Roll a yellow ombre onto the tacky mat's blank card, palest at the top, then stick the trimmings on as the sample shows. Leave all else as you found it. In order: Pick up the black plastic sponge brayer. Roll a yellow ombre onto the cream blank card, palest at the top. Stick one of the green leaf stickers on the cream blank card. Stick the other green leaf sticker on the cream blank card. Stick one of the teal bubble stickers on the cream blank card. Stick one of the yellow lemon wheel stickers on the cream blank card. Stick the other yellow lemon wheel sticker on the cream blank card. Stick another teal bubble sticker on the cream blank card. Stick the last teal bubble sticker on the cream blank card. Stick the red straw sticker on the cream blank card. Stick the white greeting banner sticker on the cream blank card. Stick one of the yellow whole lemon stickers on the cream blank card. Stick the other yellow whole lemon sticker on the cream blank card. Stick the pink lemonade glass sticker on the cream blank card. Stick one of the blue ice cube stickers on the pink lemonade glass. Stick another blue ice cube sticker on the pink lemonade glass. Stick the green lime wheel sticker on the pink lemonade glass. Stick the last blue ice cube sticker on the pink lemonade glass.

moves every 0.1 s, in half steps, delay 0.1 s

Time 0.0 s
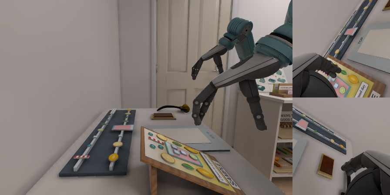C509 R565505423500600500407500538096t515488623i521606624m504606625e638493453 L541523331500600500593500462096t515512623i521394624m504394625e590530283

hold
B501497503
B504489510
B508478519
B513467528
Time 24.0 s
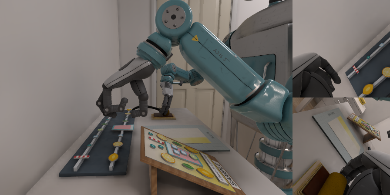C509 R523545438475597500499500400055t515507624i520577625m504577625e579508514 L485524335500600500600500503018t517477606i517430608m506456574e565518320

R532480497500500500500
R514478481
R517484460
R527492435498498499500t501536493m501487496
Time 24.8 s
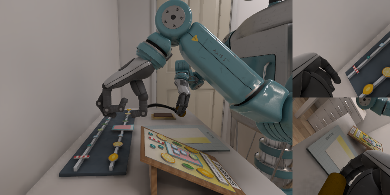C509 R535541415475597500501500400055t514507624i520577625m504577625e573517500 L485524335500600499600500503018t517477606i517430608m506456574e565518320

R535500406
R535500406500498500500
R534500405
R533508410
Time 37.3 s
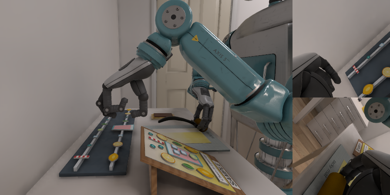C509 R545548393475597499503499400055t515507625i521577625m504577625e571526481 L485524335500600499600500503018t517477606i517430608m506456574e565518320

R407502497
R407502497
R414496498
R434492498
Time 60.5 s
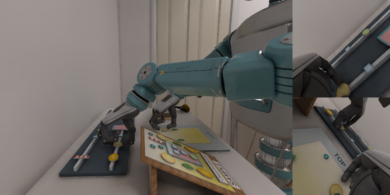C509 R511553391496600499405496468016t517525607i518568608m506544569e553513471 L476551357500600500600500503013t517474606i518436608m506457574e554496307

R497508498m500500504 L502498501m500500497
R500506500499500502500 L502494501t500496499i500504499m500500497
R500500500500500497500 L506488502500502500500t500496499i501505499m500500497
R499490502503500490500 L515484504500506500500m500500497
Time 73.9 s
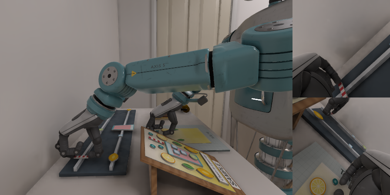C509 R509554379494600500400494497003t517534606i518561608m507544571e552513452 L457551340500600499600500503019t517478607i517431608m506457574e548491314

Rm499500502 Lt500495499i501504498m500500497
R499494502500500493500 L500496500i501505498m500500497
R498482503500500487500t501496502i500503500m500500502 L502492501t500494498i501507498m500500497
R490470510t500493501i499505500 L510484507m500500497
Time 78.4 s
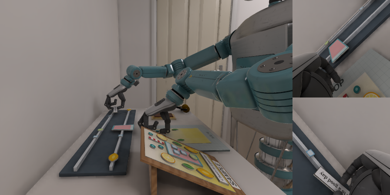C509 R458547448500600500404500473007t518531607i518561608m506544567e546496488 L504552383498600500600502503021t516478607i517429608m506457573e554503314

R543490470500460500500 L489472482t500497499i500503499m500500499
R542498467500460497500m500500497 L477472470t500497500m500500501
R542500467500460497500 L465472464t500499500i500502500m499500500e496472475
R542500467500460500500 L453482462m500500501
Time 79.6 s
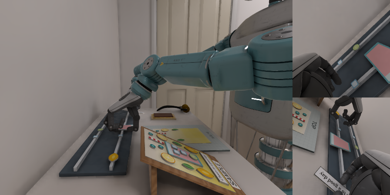C509 R485546428500600500459500409007t518531607i518561608m506545563e550498492 L477545364500600500600500503014t517474607i517433608m506457574e551493310

R541500466500460500500 L487500435
R542500467500460500500 L495502434
R542500467501460498500 L502502434
R542500467501460498500e489496484 L505504436
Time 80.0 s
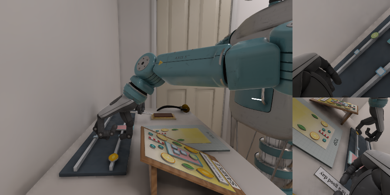C509 R493546421499600500487500401007t518531607i518561608m506545563e549499489 L475546350500600500600500503015t517474607i517433608m506457574e555492302

R542500467500460500500 L507506440
R541500469498460499500 L508508453
R542500467498460499500 L507506470
R541500469500460500500 L505504484
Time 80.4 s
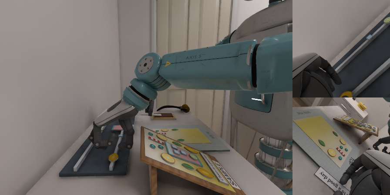C509 R502546414500600500516500401007t518531607i518561608m506545563e547499485 L477547340500600500600500503015t517474607i517433608m506457574e559492296

R542500467500460500500
R542500467501462498500
R542500467501462498500
R542500467500460500500
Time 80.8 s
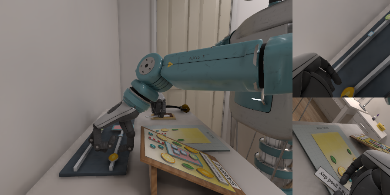C509 R511546407500600500543500410007t517531607i518561608m506545563e545499479 L477547340500600500600500503015t517474607i517433608m506457574e559492295

R541500469500460500500
R541500469500460500500
R541500466501460498500
R542500467501460498500
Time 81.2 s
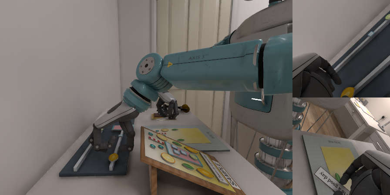C509 R520546400500600500567500426007t517531607i518561608m506545563e543500471 L477547340500600500600500503015t517474607i517433608m506457574e559492295

R542500467500460500500
R542500467500460500500
R542500467500460500500
R541500466500462500500e494492455
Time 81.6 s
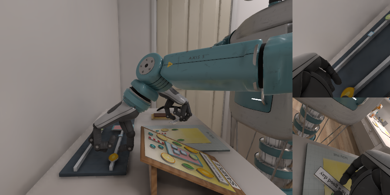C509 R529546393500600500586500449007t517531607i518561608m506545563e542499462 L477547340500600500600500503015t517474607i517433608m506457574e559492295

R542500467500462500500e495490454
R541504469500460500500
R541510469500460500500
R537516470500460500500
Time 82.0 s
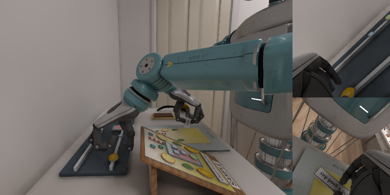C509 R538547386500600500597500475007t517531607i518561608m506545563e542498452 L477547340500600500600500503015t517474607i517433608m506457574e559492295

R533520472500460500500e500484450
R526518479500464500500e496474459
R517512488500472500500e495474466
R509506494498484499500e498486483
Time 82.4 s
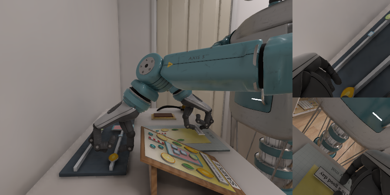C509 R543550382500600500600500501007t517531607i518561608m506545563e542494443 L477547340500600500600500503015t517474607i517433608m506457574e559492295

hold
R500502500500500500500
hold
L500500500
R500506500
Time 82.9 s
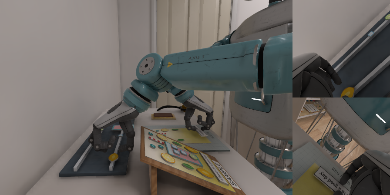C509 R543551382500600500600500503007t517531607i518561608m506545563e542494442 L477547340500600500600500503015t517474607i517433608m506457574e559492295

R503516500
R503522500
R500518500
Rt500503498i500497499
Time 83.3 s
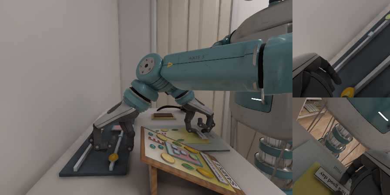C509 R544554382500600500600500503007t518531607i518561608m506545563e543495442 L477547340500600500600500503015t517474607i517433608m506456574e559492295

R500504500t499500500i500499500
R500500500t500499500i500501500
R500494500t500498500i500502500
R493490500500500503500t500497500
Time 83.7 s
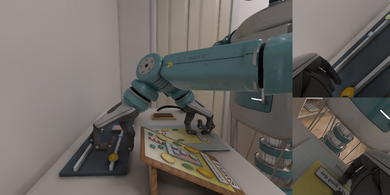C509 R544554382500600500600500503008t517530607i518562608m506545563e543495442 L477547340500600500600500503015t517474607i517433608m506457574e559492295

R478492499500500510500t500499500i500502500m500499504
R474500498499500512500m500499507 L500506500
R483508500m500499508 L500518500
R494510501t500501499m500500506 L500524500
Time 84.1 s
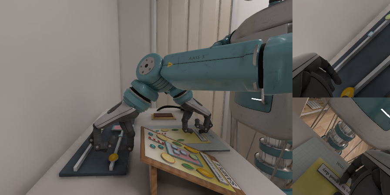C509 R540553381494600499600506503010t517529607i518564608m506543568e542494442 L477548340500600500600500503015t517474607i517433608m506456574e559492296

Rm500500504 L500518500
R499500502501500498500 L500510500t500496500i500502500
R497490500502500491500 Lt500497499i500503499m500500499
R496482502501508488500t500497500i499505500 Lt500498500i500502500m501500500
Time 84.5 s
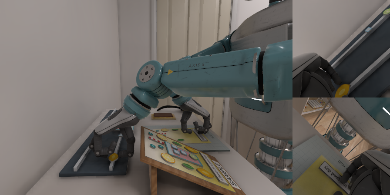C509 R540553382496600500600504503009t517529606i518564608m506543573e542494441 L477551340500600500600500503012t518472607i517433608m506457574e560494296

R494480508500522493500i499504499e490490523 Lt500501500i500501500m501500500
R488478516498532499500m500500501e482482547 Lt500498499i500503499m500500499
R480476523500538500500e481482558 Lt500496498i501505498m500500497
R476476529500540500500e486488562 Lt500501500i500502500m499500501
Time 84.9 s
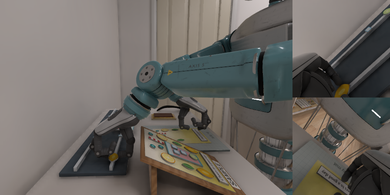C509 R538549384500600500599500487014t517527606i517568607m506543574e539491448 L477551340500600500600500503010t517471606i518436607m507457573e560493296

R472482531500540500500e490496563 Lt500499500
R469490534500540500500e496498562 L500498500t500497499i500502499m500500501
R469496534500540500500 L500496500t501495498i501504498m500500497
R469498534500540500500 L498490503500504500500t501495498i501505498
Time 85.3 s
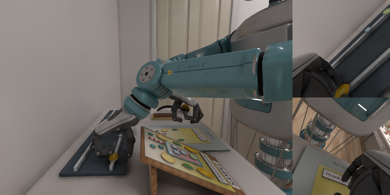C509 R532546390500600500591500458014t517526606i517568607m506543574e538490461 L477551340500600500600500503009t517471606i518436608m506457574e560493296

R471500536498540499500 L496488512500512500500t500494498i501506498m500500497
R468502536498540499500 L492484521500520500500m500500497
R468502536500540500500 L489480532500524500500m500500497e484482508
R468500536500540500500 L488480539500524500500m500500497
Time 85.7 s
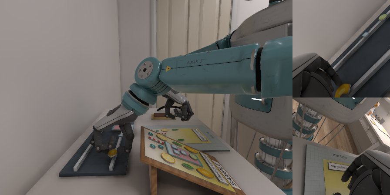C509 R525546398500600500575500434014t517526606i517568607m506543574e540491473 L476548343500600500600500493009t517471607i518436608m506457569e558491297

R471500536500540500500 L487486543500524500500
R471500536500540500500 L492494544500524500500m500500497
R469500534500540500500e512492547 L497496548500526500500
R468500536500538500500 L505498546500526500500m500500497
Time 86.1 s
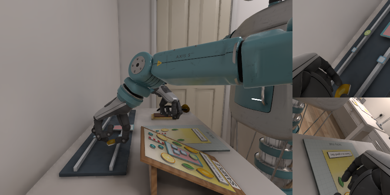C509 R519546405500600500553500415014t517526606i517568607m506543574e542491484 L474546352500600500597500476009t517471607i518436608m506457566e554490301

R468500536500538500500 L513500545500524500500
R469500534500540500500 L523502540501524498500
R469500534500540500500 L532500534501524498500m500499499
R469500534500540500500 L538500526500524500500
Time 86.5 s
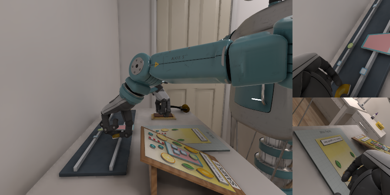C509 R512545412500600500526500404014t517526606i517568607m506543574e546490492 L477545361500600500591500458009t517471607i518436608m506457564e554490302

R469500534500540500500 L544500521500524500500
R469500534500540500500 L546500515500526500500
R468500536500540500500 L547500508500526500500
R468500536500540500500 L548502506501524498500
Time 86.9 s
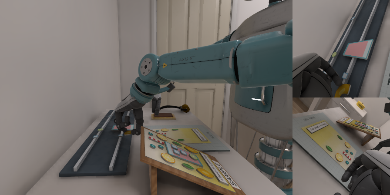C509 R506546420500600500498500400014t517526606i517568607m506543574e549489499 L486545365499600499582500443010t517471607i518436608m506456563e557490298

R469500534500540500500e514486528 L549502505501524498500
R469500534502540501500 L548500503500524500500
R468500536502540501500 L547500501500524500500e515490476
R470502537500540500500 L547500501501524498500
